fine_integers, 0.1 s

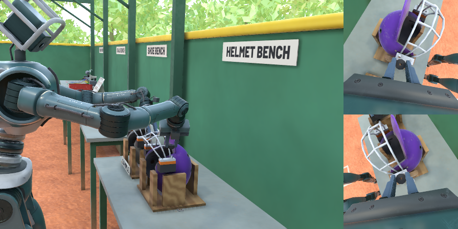R 582 -117 284, 9 56 -82, 98 -18 -1, 25. L 583 161 267, 10 -57 -82, -99 -16 0, 25. Base. Camera 148 -1361 640, 32 93 -18, 95 -32 3
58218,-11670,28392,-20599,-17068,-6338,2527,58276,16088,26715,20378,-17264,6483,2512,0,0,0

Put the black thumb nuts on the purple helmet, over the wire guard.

59111,-12225,26792,-20483,-17184,-6299,1276,58873,15745,26115,19323,-18191,6149,1280,1,7,0
